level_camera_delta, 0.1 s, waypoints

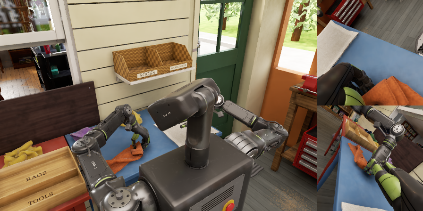R 134 645 934, -31 95 -7, -94 -32 -15, 30, tips 55 104 74, 27 143 96, 4 153 102, -18 145 98, -40 123 86. L -113 711 896, -20 98 -4, -96 -21 -20, 25, tips 15 -25 124, 21 -65 125, 4 -65 125, -12 -60 122, -28 -69 110. Base. Camera 1536, -1 46 89, 100 2 0

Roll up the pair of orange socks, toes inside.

R500500500500500500501i500500500m500500500r500500500 L501500500500500500488t500493500i500506500m500506500r500508500l500508500 B500500500
